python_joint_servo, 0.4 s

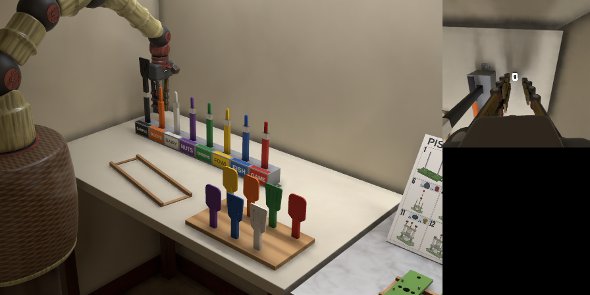R joints -14 53 20 55 0 53 -80, 770 183 74, -2 0 -100, 100 7 -2, 28. Torso joints 281. Base. Camera -670 -1440 889, 67 61 -42, 67 -74 0
arm.servo_j([-0.241, 0.923, 0.343, 0.954, 0.001, 0.930, -1.397])
arm.gripper.move(0.028)
torso.move(0.281)
base.move(0.000, 0.000, 0.000)

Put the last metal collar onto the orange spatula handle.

arm.servo_j([-0.241, 0.931, 0.351, 0.954, 0.003, 0.906, -1.398])
